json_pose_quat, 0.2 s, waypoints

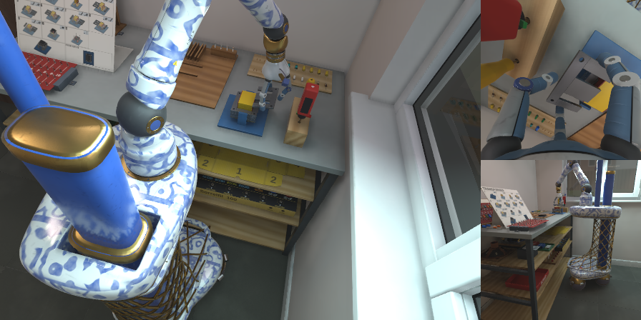R 443 -296 982, 1 -20 -98, 3 98 -20, 88, tips 0 -14 147, 62 33 149, -63 34 148. Base. Camera -395 -291 1628, 62 6 -78, 22 -97 10
{"arm": {"position": [0.443, -0.296, 0.982], "rotation": [0.006, 0.016, 0.995, -0.100], "gripper": 0.088, "thumb": [0.000, -0.014, 0.147], "index": [0.062, 0.033, 0.149], "middle": [-0.063, 0.034, 0.148]}, "base": [0.000, 0.000, 0.000]}

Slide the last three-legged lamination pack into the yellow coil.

{"arm": {"position": [0.444, -0.300, 0.967], "rotation": [0.006, -0.009, 0.994, -0.106], "gripper": 0.073, "thumb": [0.000, -0.013, 0.146], "index": [0.051, 0.032, 0.150], "middle": [-0.053, 0.032, 0.150]}}
